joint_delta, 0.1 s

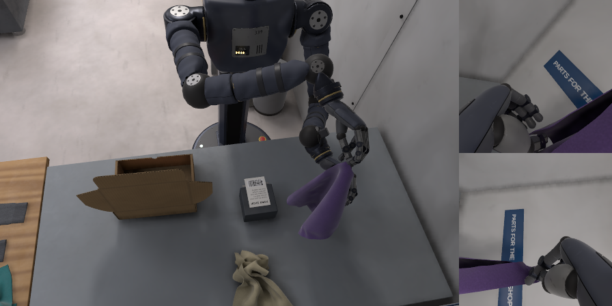R joints 98 -2 -71 78 34 -76 11, 639 134 491, 71 -27 -65, 53 81 24, 0, tips 10 64 116, 21 44 123, 4 72 127, -13 68 122, -28 83 110. L joints 25 12 -25 105 -36 -63 133, 678 187 285, 94 -30 -17, -31 -95 0, 15, tips 15 -31 124, 21 -62 125, 4 -60 126, -13 -60 122, -28 -62 109. Torso joints 798. Base. Camera 986 -212 1196, -49 9 -87, 14 99 3

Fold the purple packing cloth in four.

Rt510515491i498487494m501493498r500500500l500500500 L500497498499497500501493t500496500i500504500m500505500r500505500l500505500 B500500500
